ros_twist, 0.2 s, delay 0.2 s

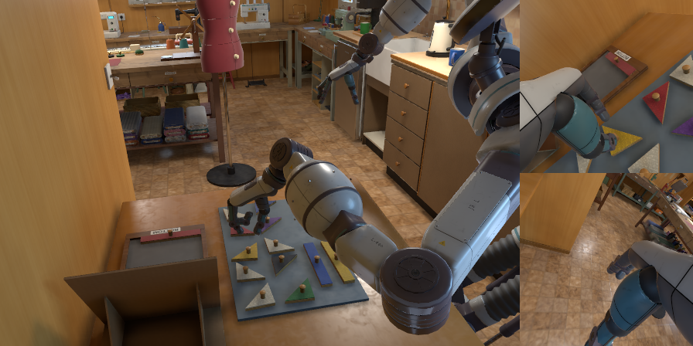R 560 -546 224, 0 0 -100, 100 0 0, 119, tips 21 -14 152, 30 130 154, 6 130 155. L 731 259 91, 1 0 -100, -97 -24 -1, 12, tips 21 -35 153, 23 -81 155, 8 -55 93. Base. Camera 433 1197 738, 24 -87 -44, -97 -25 -4

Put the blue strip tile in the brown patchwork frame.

right_twist: {linear: {x: 0.000, y: 0.000, z: 0.000}, angular: {x: 0.00, y: 0.00, z: 0.00}}
right_gripper: {position: 0.119}
right_thumb: {thumb_x: 0.000, thumb_y: 0.000, thumb_z: 0.000}
right_index: {index_x: 0.000, index_y: 0.000, index_z: 0.000}
right_middle: {middle_x: 0.000, middle_y: 0.000, middle_z: 0.000}
left_twist: {linear: {x: -0.260, y: 0.024, z: 0.001}, angular: {x: -0.01, y: -0.01, z: -0.89}}
left_gripper: {position: 0.012}
left_thumb: {thumb_x: 0.000, thumb_y: 0.000, thumb_z: 0.000}
left_index: {index_x: 0.000, index_y: 0.000, index_z: 0.000}
left_middle: {middle_x: 0.000, middle_y: 0.000, middle_z: 0.000}
cmd_vel: {linear: {x: 0.000, y: 0.000}, angular: {z: 0.00}}
